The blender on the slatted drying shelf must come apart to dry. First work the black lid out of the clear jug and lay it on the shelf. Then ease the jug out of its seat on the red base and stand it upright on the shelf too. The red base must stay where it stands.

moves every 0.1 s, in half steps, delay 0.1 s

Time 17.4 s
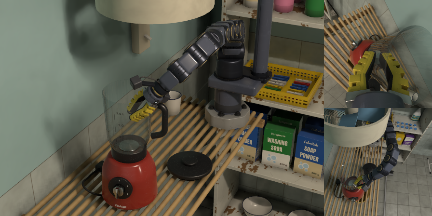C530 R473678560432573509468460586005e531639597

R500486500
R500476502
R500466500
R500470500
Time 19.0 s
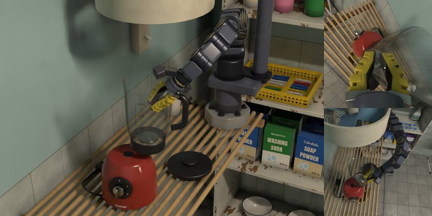C530 R492672563432573508467459585004e542627604

R574506564504494500500
R561512574504492500500e508456572
R545518583504490500500e489466578
R533526589504488500500e475476579
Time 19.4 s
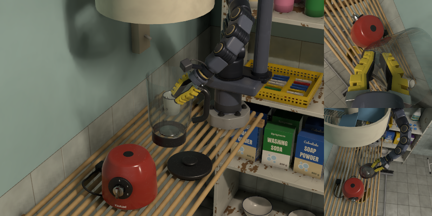C530 R506675579432573503461460583004e544617620

R519530593506488500500
R507536596506490500500
R491542596504492500500
R479546591504494500500
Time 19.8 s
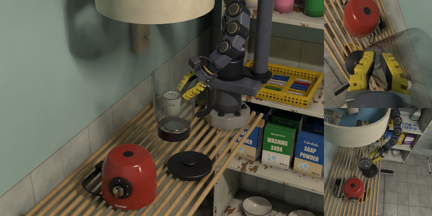C530 R508684599432573496453460579004e539614636

R467550583
R458558573506500502500
R450564562506504502500e494528492
R446566548506506502500
